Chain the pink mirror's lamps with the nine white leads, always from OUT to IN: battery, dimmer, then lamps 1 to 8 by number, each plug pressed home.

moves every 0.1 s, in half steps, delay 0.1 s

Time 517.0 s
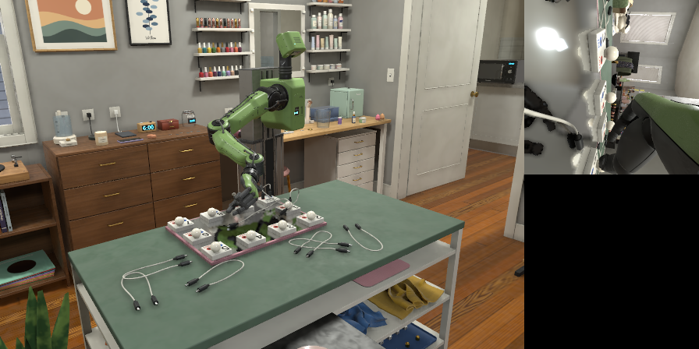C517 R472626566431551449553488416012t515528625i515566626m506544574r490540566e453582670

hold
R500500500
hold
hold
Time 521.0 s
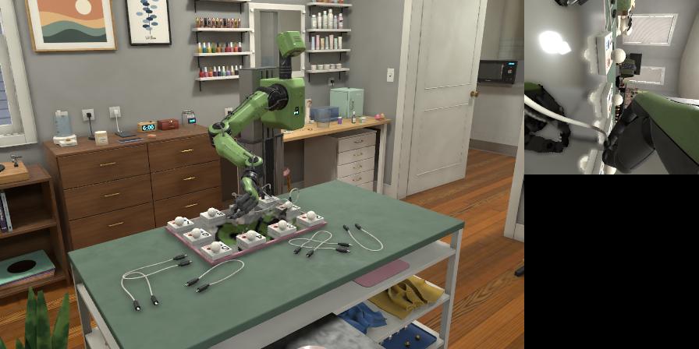C517 R473629566432553449554489417001t513536624i516559624m507545565r490542559e454585671

R500456503e500458500
R501448502e497448500
R500440500e496442498
R500440500e496442498
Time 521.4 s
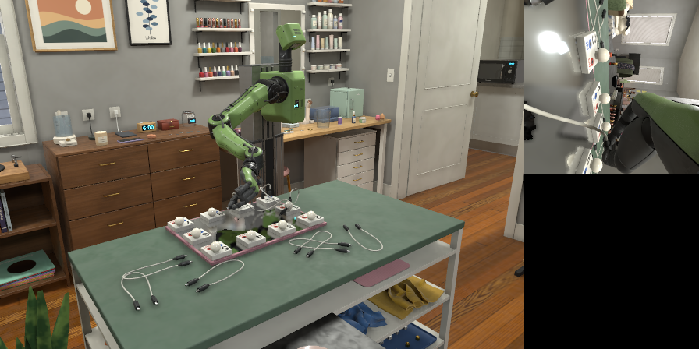C517 R473620566432553449554489417001t513536624i516559624m507545565r490542559e454576671

R500444500e499446498
R500450500502500499500e500452500
R498450501e500450500
R498450501e499450498
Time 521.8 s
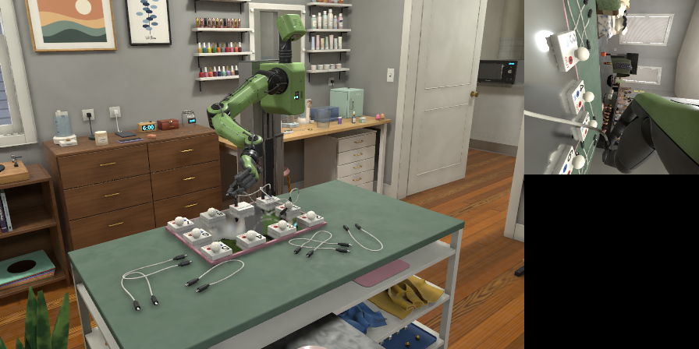C517 R473609566432553449554489417001t513536624i516559624m507545565r490542559e454565671

R500450500e500452500
R501452502e500454500
R501452502e500454500
R500452500e500452500
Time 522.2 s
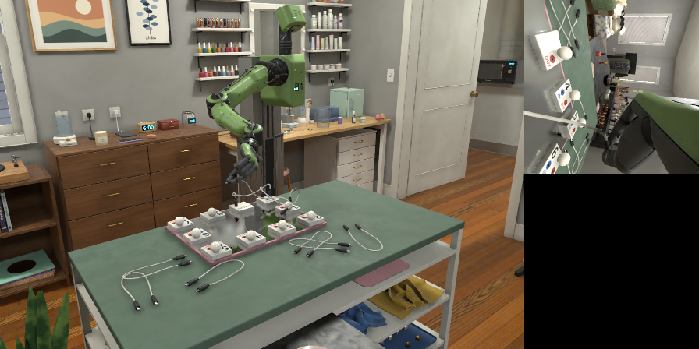C517 R473599566432553449554489417001t513536624i516559624m507545565r490542559e454555671

R500450500e500452500
R498448501e499450498
R500450500e500452500
R500450500e500452500
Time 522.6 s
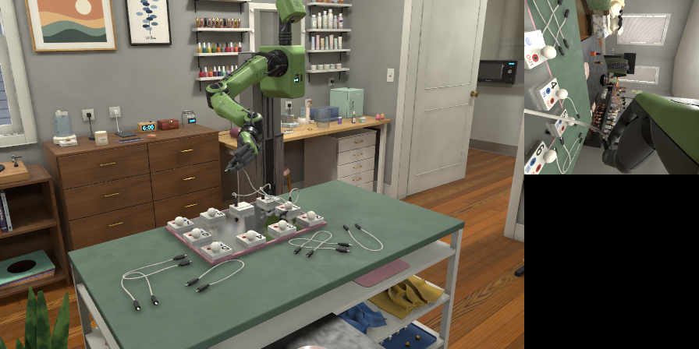C517 R473588566432553449554488417001t513536624i516559624m507545565r490542559e454545671

R501452502e500454500
R501450502e499450498
R498452501e500452500
R498450501e500452500
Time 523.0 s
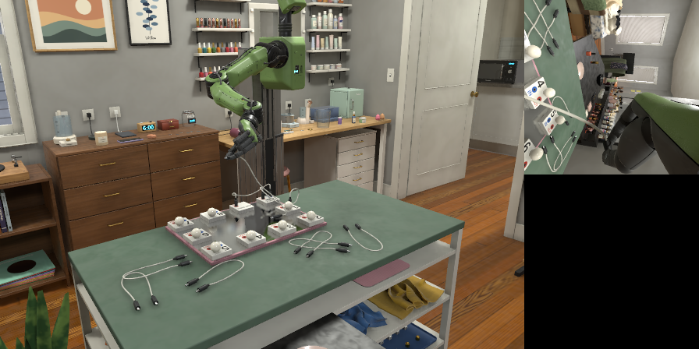C517 R473579566432553449554489417001t513536624i516559624m507545565r490542559e454535671

R500452500e500454500
R501458502e503460500
R501470502e504470502
R500480500e501480502
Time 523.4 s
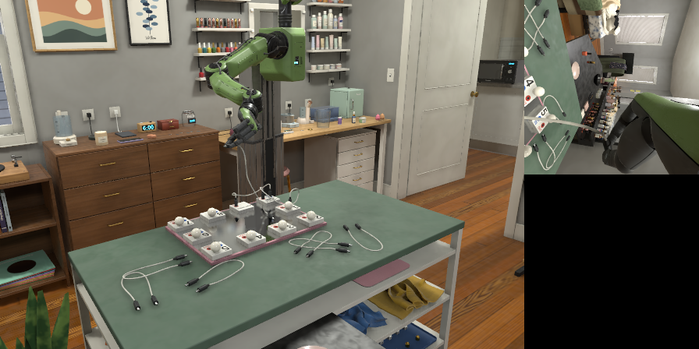C517 R473570566432553449554489417001t513536624i516559624m507545565r490542559e454526671

R500490500
hold
hold
hold
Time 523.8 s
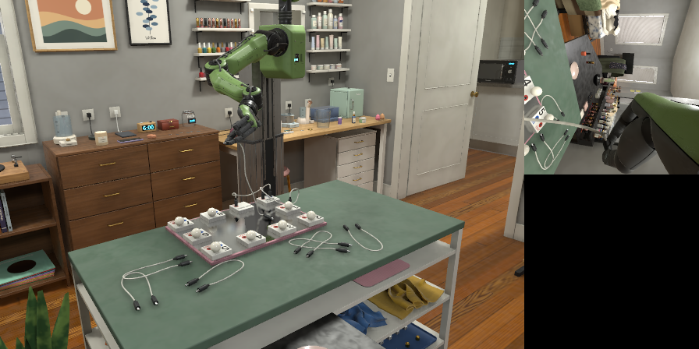C517 R473568566432554449554489417001t513536624i516559624m507545565r490542559e454523671

hold
hold
hold
hold
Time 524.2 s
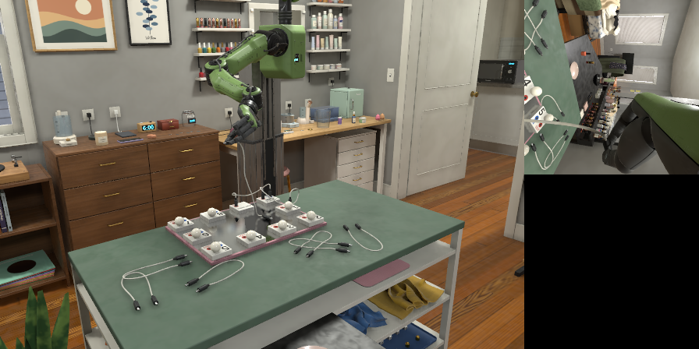C517 R473568566432553449554489417001t513536624i516559624m507545565r490542559e454523671

hold
hold
hold
hold
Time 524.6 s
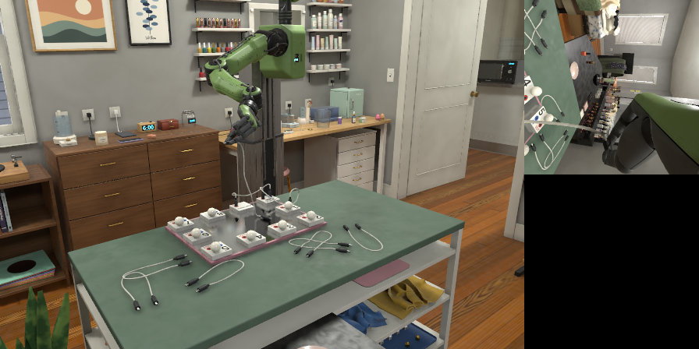C517 R473568566432553449554489417001t513536624i516559624m507545565r490542559e454523671

hold
R504498502500502497500
R508496504498504494500
R515490506498506491500
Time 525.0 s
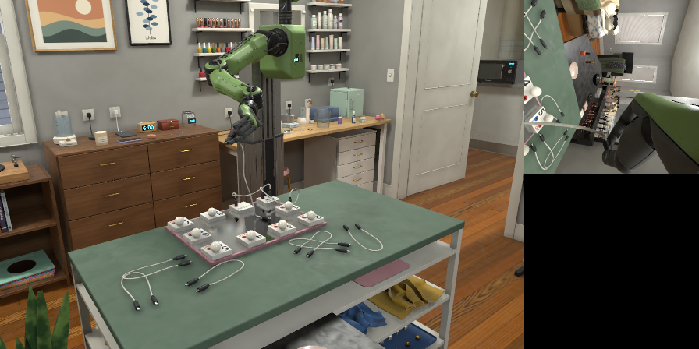C517 R473568566433554450553488416001t513536624i516559624m507545565r490542559e454523671

R518484509495508488500
R523478512493510485500
R527474514493512482500
R533470514491514479500
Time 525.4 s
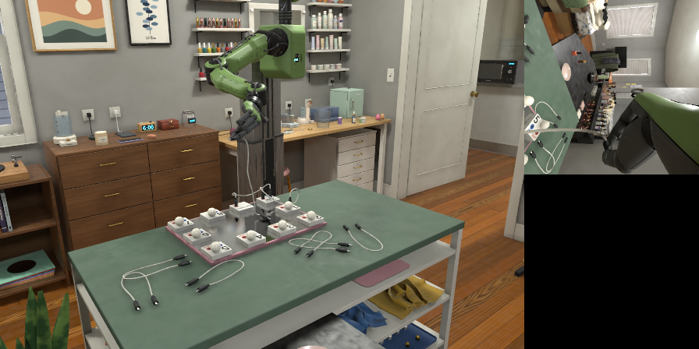C517 R477565568435558451547480414001t513536624i516559624m507545565r490542559e454522670

R535466518490516475500
R539460522487518472500
R542456525487518469500
R543454527486518467500
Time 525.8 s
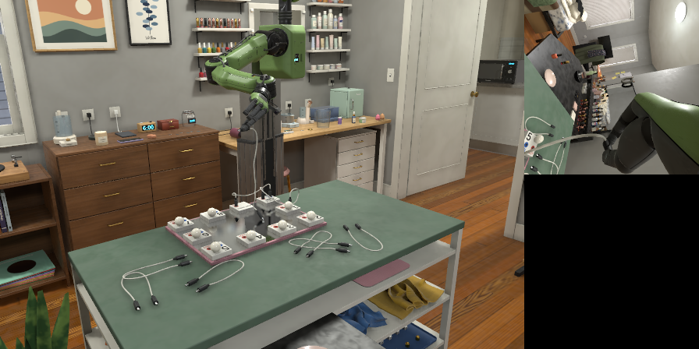C517 R485558572441566454531466411001t513536624i516559624m507545565r490542559e455521670

R540456526486518467500
R532460523486518467500
R520464517486518470500
R508468509486520470500
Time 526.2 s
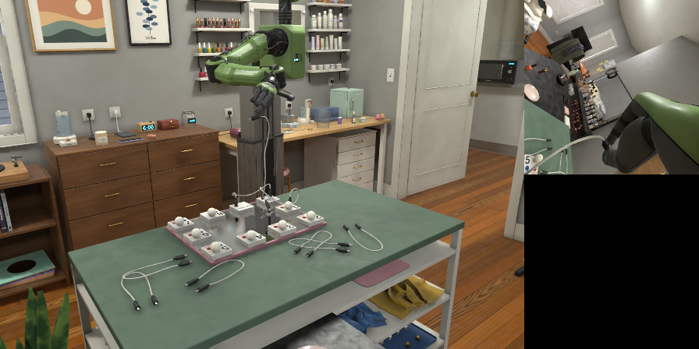C517 R493550577451574453510452413001t513536624i516559624m507545565r490542559e456520668

R497474503486522470500
R486480496486522470500
R475484489485524473500
R465488482487524475500
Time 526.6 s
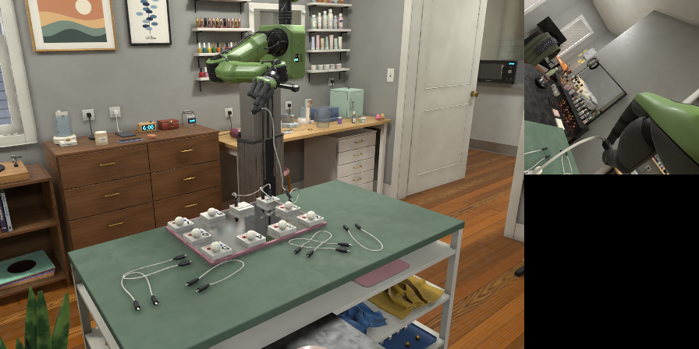C517 R492545577460578452487443419001t513536624i516559624m507545565r490542559e456519668

R455494477485526476500
R440498472485528476500
R432500468486530477500
R426502468485530479500
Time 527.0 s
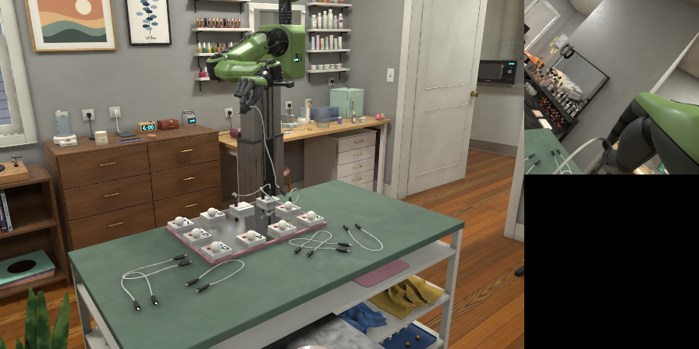C517 R482544572464580451462440430001t513536624i516559624m507545565r490542559e457518667

R426502470482528478500
R430502475483526480500
R437502480485524482500t500504499
R446502485486520483500i501496499
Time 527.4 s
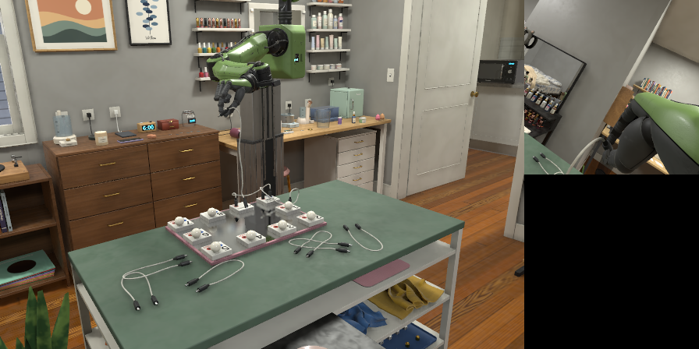C517 R467545566467580449440441446001t513536624i516559624m507545565r490542559e457518667

R451500488487516487500
R460500492488514489500
R466500494491512492500
R476502496494508492500
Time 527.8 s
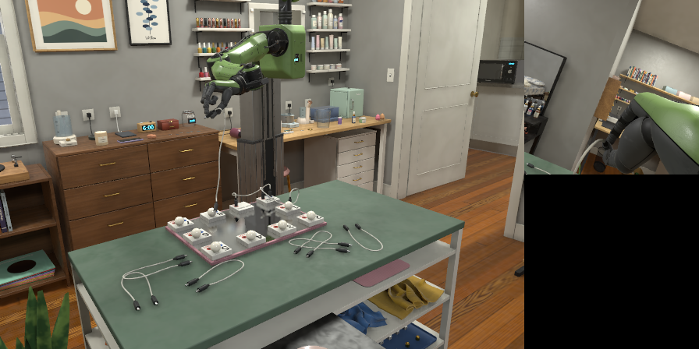C517 R458545563468578446429443459001t512536624i516559625m507545565r490542559e458517666

R482500497496506495500
R492500499497504497500
hold
hold
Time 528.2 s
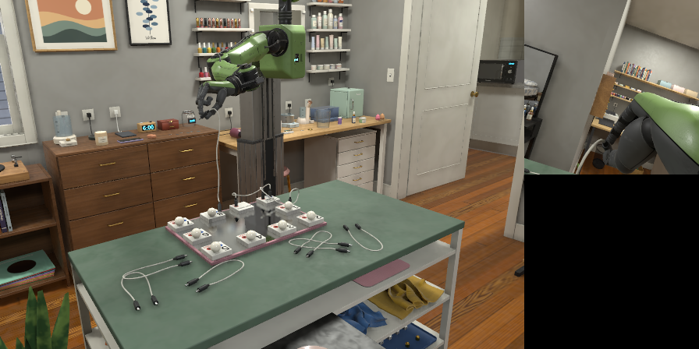C517 R455545562469577445426444463001t512536624i516559625m507545565r490542559e458518666

hold
R500498500
hold
hold
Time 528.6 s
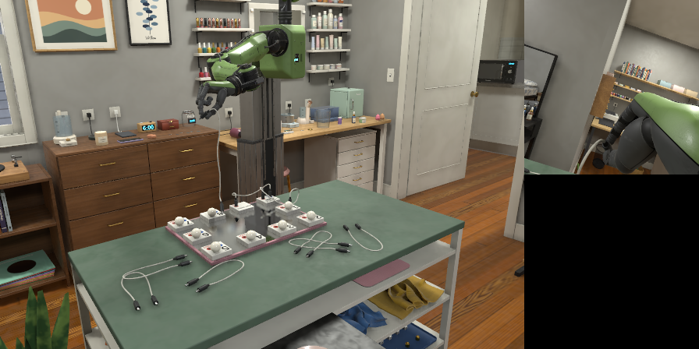C517 R455545562469577445426444463001t512536624i516559625m507545565r490542559e458518666

hold
hold
hold
hold
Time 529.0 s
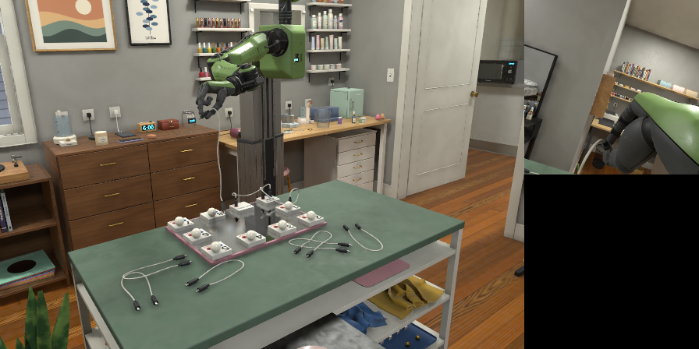C517 R455545562469577445426444463001t512536624i516559625m507545565r490542559e458518666

hold
Rt502504499i500497500
hold
hold
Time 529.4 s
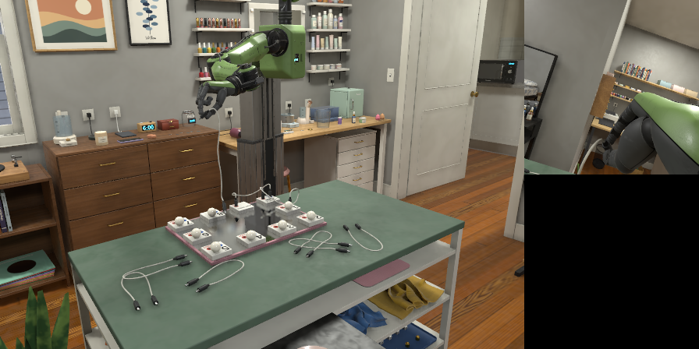C517 R455545562469577445426444463001t513536624i516559625m507545565r490542559e458518666

Rt501505499i500495499
hold
hold
Rt502506498i501495498
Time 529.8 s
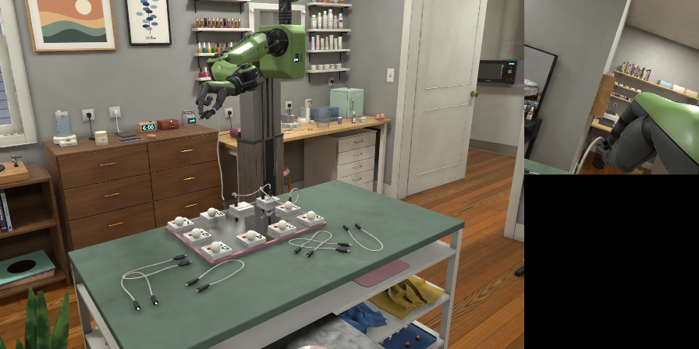C517 R455545562469577445426444463001t513536624i516559626m507545566r490542559e458518666

hold
hold
hold
hold
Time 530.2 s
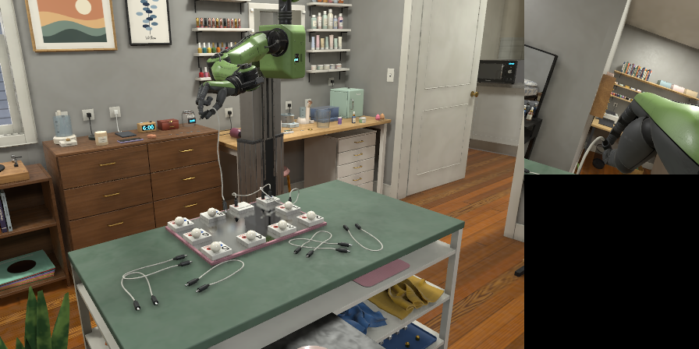C517 R455545562469577445426444463000t513536624i516559625m507545566r490542559e458518666

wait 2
R501510504
R499522508503500500500
R500534513506500501500
R500542516507500502500
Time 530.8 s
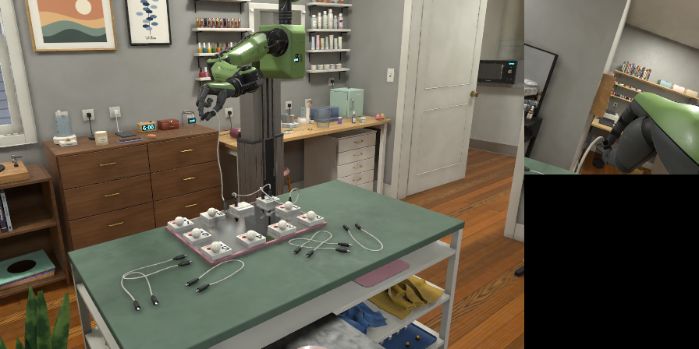C517 R455547563469578446426444463000t513536624i516559625m507545566r490542559e458518667

R502556522508498501500
R507566528511496501500
R520578533512494498500
R532584538512490495500
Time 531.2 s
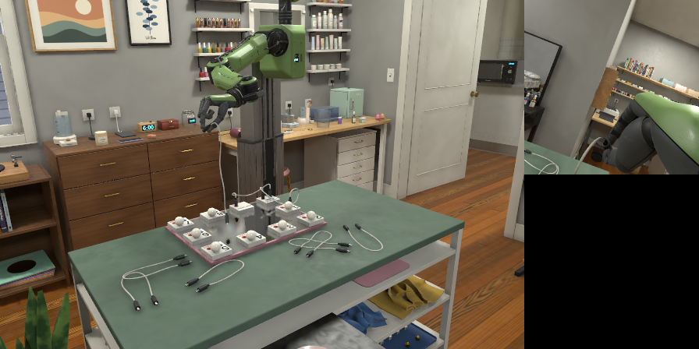C517 R455558567468581450427446459000t513536624i516559625m507545566r490542559e457522668

R544582541512488493500
R553576542511486491500
R561570543510484490500
R567566543510484487500t501505499
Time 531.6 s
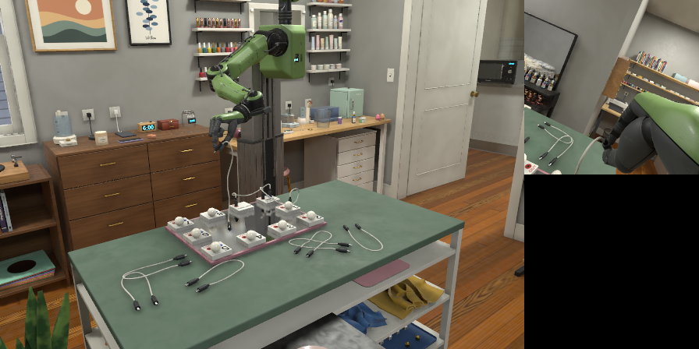C517 R464575575475585454428452449000t513536624i516559625m507545566r490542559e456529672

R573562544509484482500
R574560542507484481500
R577558537506484476500
R579556533504484471500
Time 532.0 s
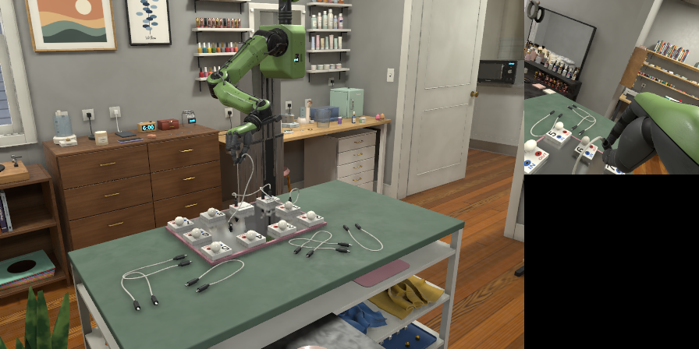C517 R478588584490590457430463439000t513536624i516559625m507545566r490542559e456535677

R581554526502486467500
R580554525502486465500
R578556521502488465500t500506499
R572558521503492463500t500506498i501494498
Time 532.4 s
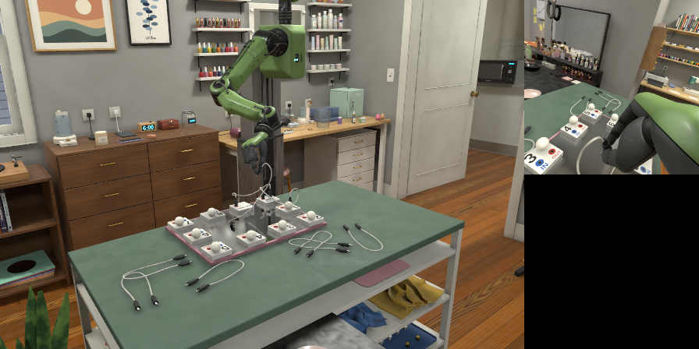C517 R495599590514590458431479431000t513536624i516559625m507545566r490542559e458544682

R561564520503496463500i501495499
R550568523505496465500t501506498i501494498
R535560520504498473500t501507498i501492498r500500499
R524544516505500481500t502508498i501491497m500500499
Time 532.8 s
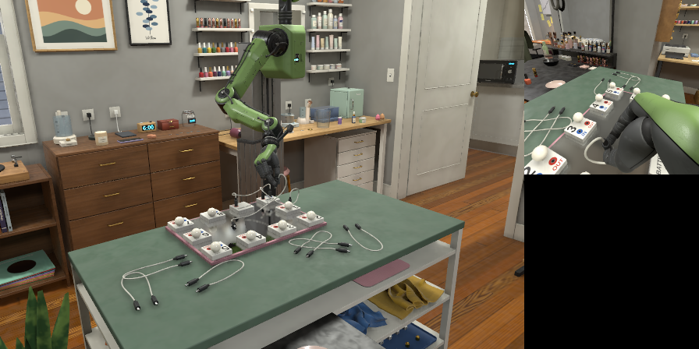C517 R509612594538584461431498428000t512537624i516559625m507545566r490542559e463553687

R512522508t502507498i501493498m500500498r500501498
R504508505t501505499i500495499m500500499r500500499
hold
Rm499500501r500500501
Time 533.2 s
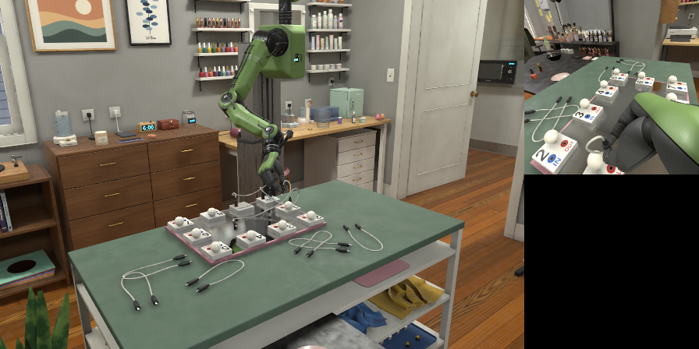C517 R513618596545581462431505428000t513537624i516559625m507545564r490543557e466556689

Ri501494498
R500496500499498498500
R496470498491492489500
R492442496485486482500
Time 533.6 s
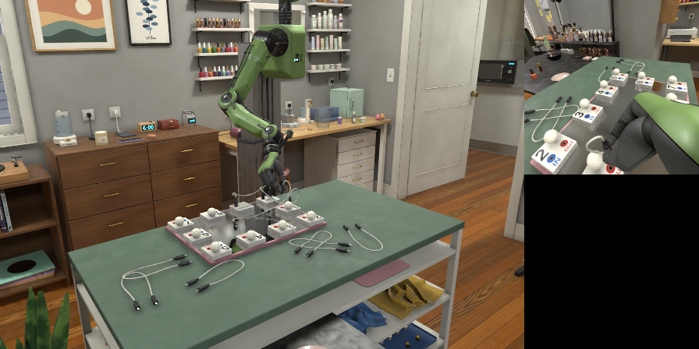C517 R513617596545581462431505428000t513536624i516558625m506545565r490543558e465556689

R492424499485482479500t501506498r500499501
R493424501489480481500i501495498m500499501
R498438501493482485500
R504458502498486491500i501494498
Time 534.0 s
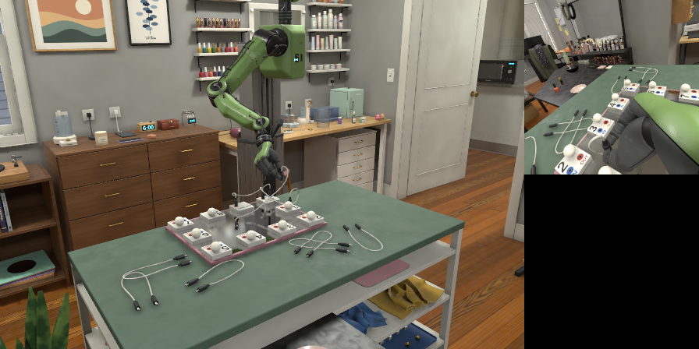C517 R511604596559570460440505420000t513536624i516558625m506544565r490542559e452542686

R504480502499492496500t501505499
hold
R500500500
Ri500495498
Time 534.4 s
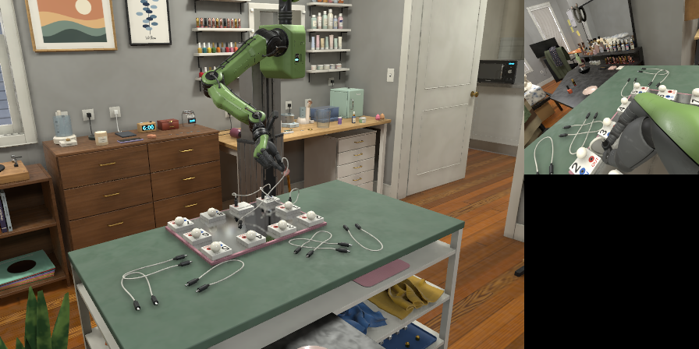C517 R512598596565567464446507416000t513536624i516558625m506544566r490542559e448534683

hold
hold
hold
hold
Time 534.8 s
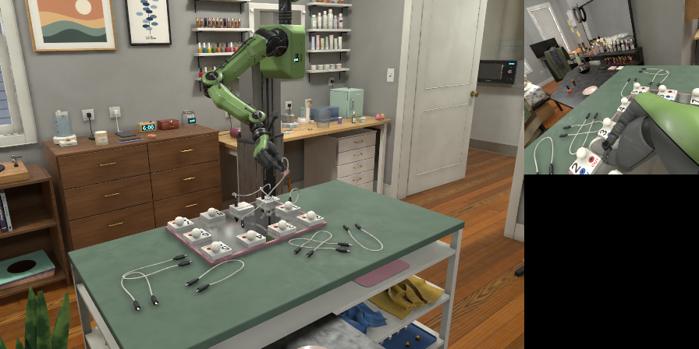C517 R512598596565567464446507416000t513536624i516558625m506544566r490542559e449535683

R500502500
R500514500e500514500
R500530500e500530500
R500548500e501548502
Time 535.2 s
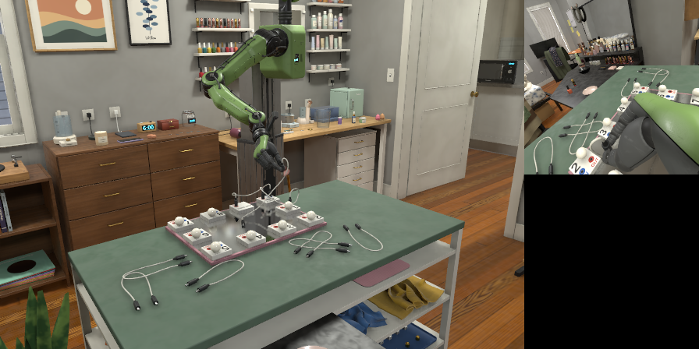C517 R512599596565567464446507416000t513536624i516558625m506544566r490542559e449536683

R500556500e504558505
R501556502e504558505
R501546502e500546500
R501544502e499544498
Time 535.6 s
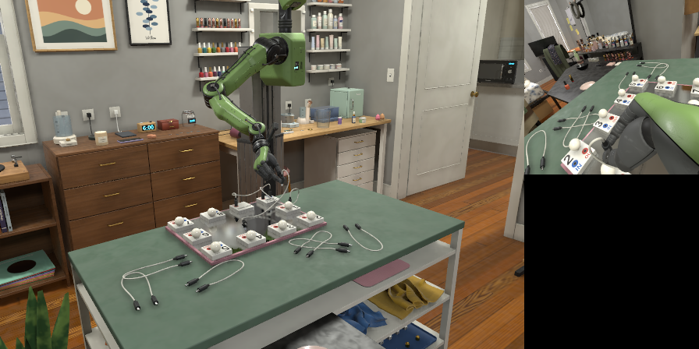C517 R512610596565567464446507416000t513536624i516558625m506544566r490542559e449547684

R500540500e497540497
R500528500e495526494
hold
hold
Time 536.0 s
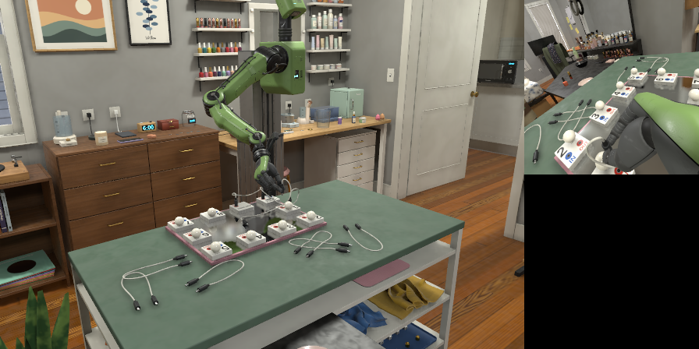C517 R512618596565567464446507416000t513536624i516558625m506544566r490542559e449555683

hold
hold
hold
R500500500
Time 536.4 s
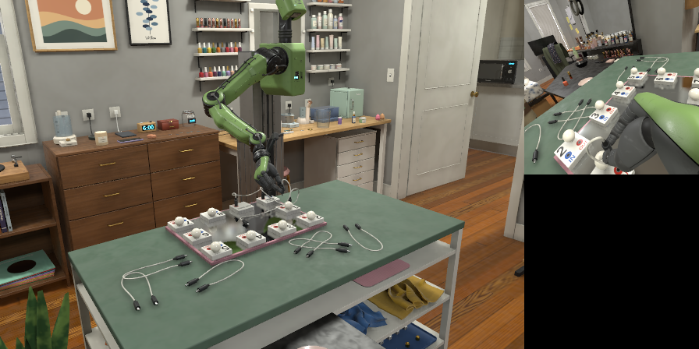C517 R512618596565567464446507416000t513536624i516558625m506544566r490542559e448555683

R500488500e500488500
R500470500e500470500
R501456502e500456500
R501456502e500456500
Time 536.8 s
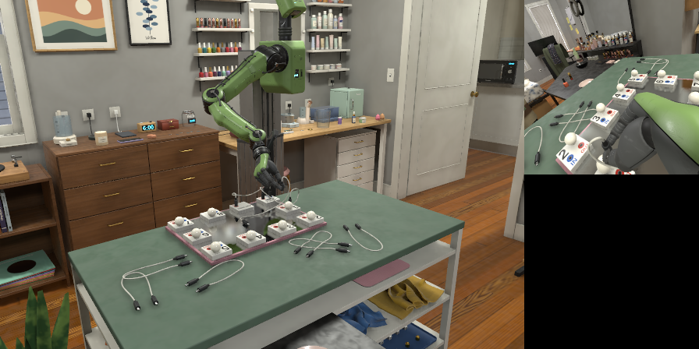C517 R512614596565567464446507416000t513536624i516558625m506544566r490542559e448552683

R500466500e501466502
R500482500e503482503
hold
hold
